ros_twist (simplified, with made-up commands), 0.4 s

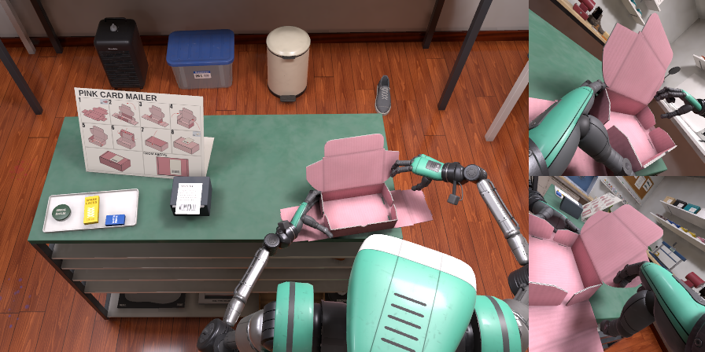R 605 -132 930, 16 38 -91, 38 83 41, 68, tips 15 6 124, 24 88 125, 7 88 125, -10 41 66, -21 39 60. L 495 98 886, 13 -98 -13, -99 -13 -4, 96, tips 14 32 110, 22 -127 110, 4 -126 111, -12 -122 113, -28 -118 91. Base. Camera -267 216 2237, 55 6 -83, 8 -100 -2

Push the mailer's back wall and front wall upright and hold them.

right_twist: {linear: {x: -0.070, y: -0.119, z: 0.015}, angular: {x: 0.08, y: -0.03, z: 0.34}}
right_gripper: {position: 0.083}
right_thumb: {thumb_x: 0.000, thumb_y: -0.021, thumb_z: -0.001}
right_index: {index_x: 0.000, index_y: 0.021, index_z: 0.000}
right_middle: {middle_x: -0.003, middle_y: 0.030, middle_z: -0.001}
right_ring: {ring_x: 0.000, ring_y: 0.000, ring_z: 0.000}
right_little: {little_x: 0.000, little_y: 0.000, little_z: 0.000}
left_twist: {linear: {x: 0.000, y: 0.000, z: 0.000}, angular: {x: 0.00, y: 0.00, z: 0.00}}
left_gripper: {position: 0.096}
left_thumb: {thumb_x: 0.000, thumb_y: 0.000, thumb_z: 0.000}
left_index: {index_x: 0.002, index_y: 0.003, index_z: 0.003}
left_middle: {middle_x: 0.000, middle_y: 0.000, middle_z: 0.000}
left_ring: {ring_x: 0.000, ring_y: 0.000, ring_z: 0.000}
left_little: {little_x: 0.000, little_y: 0.000, little_z: 0.000}
cmd_vel: {linear: {x: 0.000, y: 0.000}, angular: {z: 0.000}}
